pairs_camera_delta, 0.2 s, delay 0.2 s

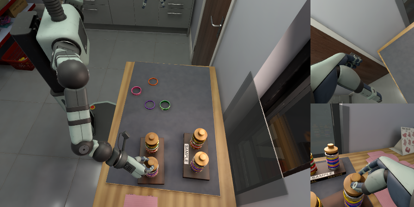R -22 240 718, 55 13 82, 59 64 -49, 12, tips 14 20 105, 14 53 105, 6 37 53, -9 36 47. L -8 -474 878, -1 56 83, -99 14 -10, 81, tips 13 10 103, 18 -89 104, 3 -89 105, -11 -90 102. Base. Camera 893, 1 -56 -83

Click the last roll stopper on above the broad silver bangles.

R: position x=-1 y=-2 z=-3 rotation rx=+0.1 ry=-0.1 rz=+0.1 grip=+13 thumb thumb_x=+0 thumb_y=-8 thumb_z=-1 index index_x=+0 index_y=+13 index_z=-1 middle middle_x=+0 middle_y=+0 middle_z=+5 ring ring_x=+0 ring_y=-2 ring_z=+5 | L: position x=+1 y=+1 z=+0 rotation rx=-0.1 ry=+0.0 rz=+0.0 | base forward=+0 left=+0 turn_left=+0.0
